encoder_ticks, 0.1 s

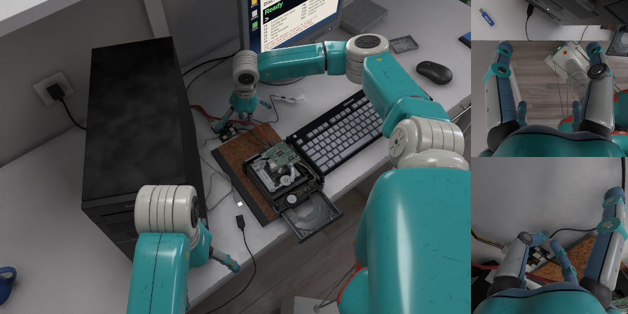R joints 19 75 -22 88 -105 78 61, 420 -563 20, 8 -1 -100, -61 79 -6, 7, tips 0 -10 123, 91 0 113, 0 10 123, -90 0 114. L joints 104 19 -66 79 -80 99 -6, 417 -46 276, 0 0 -100, 0 -100 0, 126, tips 0 73 123, 73 0 123, 0 -73 123, -73 0 123. Torso joints 376. Camera 269 138 937, 14 -52 -84, -99 -16 -7
2259,2901,1800,3045,852,2939,2746,7,0,-10,123,91,0,113,0,10,123,-90,0,114,3236,2263,1299,2951,1138,3173,1975,126,0,73,123,73,0,123,0,-73,123,-73,0,123,376

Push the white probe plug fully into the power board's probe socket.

2263,2896,1799,3047,841,2939,2780,0,0,-8,122,91,0,113,0,8,122,-93,0,111,3236,2263,1299,2951,1138,3173,1975,126,0,73,123,73,0,123,0,-73,123,-73,0,123,376
